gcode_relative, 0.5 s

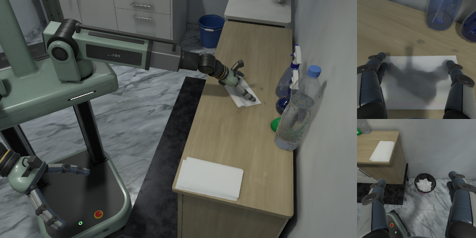R 610 0 1101, 53 60 -60, 76 -65 3, 126, tips 0 -75 146, 12 74 147, -12 74 147. L 361 774 948, 17 75 -64, 96 -27 -6, 125, tips 0 72 146, 12 -70 147, -12 -70 147. Camera 1062 33 1749, -60 36 -71, 50 86 1

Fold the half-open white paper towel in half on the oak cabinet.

T2 G91 G1 X-6.7 Y5.4 Z0.0 A0.0 B0.0 C0.0 S120.8
T2 M100 (middle) 0.0 0.0 -1.1
